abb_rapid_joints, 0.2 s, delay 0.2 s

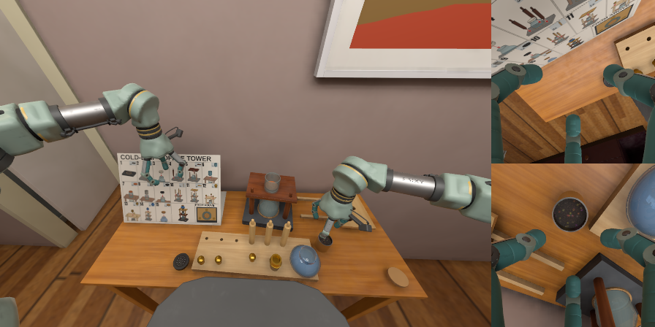R joints 88 53 -99 116 -126 97 123, 437 -260 124, 0 0 -100, -1 100 0, 63, tips 0 -39 146, 34 20 147, -34 20 147. L joints 109 47 -105 94 -111 108 -79, 517 289 269, -1 -1 -100, 2 -100 1, 69, tips 0 43 146, 37 -22 146, -37 -21 146. Torso joints 358. Base. Camera 112 3 645, 78 3 -62, 4 -100 0
T_ROB_R: MoveAbsJ [87.8,53.3,-98.8,116.1,-125.8,97.1,123.3], vmax, fine, tool0;
T_ROB_R: g_MoveTo 62.8;
T_ROB_R: Set_thumb [0.0,-39.4,146.3];
T_ROB_R: Set_index [34.3,19.6,146.5];
T_ROB_R: Set_middle [-34.0,19.6,146.6];
T_ROB_L: MoveAbsJ [109.5,47.5,-104.5,94.1,-111.2,108.0,-78.7], vmax, fine, tool0;
T_ROB_L: g_MoveTo 69.5;
T_ROB_L: Set_thumb [0.0,42.6,146.2];
T_ROB_L: Set_index [36.9,-21.8,146.3];
T_ROB_L: Set_middle [-37.1,-21.4,146.1];
Set_torso [358.4];
Set_base [0.0,0.0,0.0];

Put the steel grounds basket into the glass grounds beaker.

T_ROB_R: MoveAbsJ [82.3,55.9,-99.9,117.3,-129.6,92.6,124.9], vmax, fine, tool0;
T_ROB_R: g_MoveTo 63.1;
T_ROB_R: Set_thumb [0.0,-39.5,146.3];
T_ROB_R: Set_index [34.5,19.6,146.5];
T_ROB_R: Set_middle [-34.3,19.7,146.6];
T_ROB_L: MoveAbsJ [109.5,47.4,-104.5,94.0,-111.2,108.0,-78.7], vmax, fine, tool0;
T_ROB_L: g_MoveTo 69.6;
T_ROB_L: Set_thumb [0.0,42.0,146.2];
T_ROB_L: Set_index [36.6,-21.8,146.3];
T_ROB_L: Set_middle [-37.4,-21.4,146.1];
Set_base [0.2,0.0,0.0];
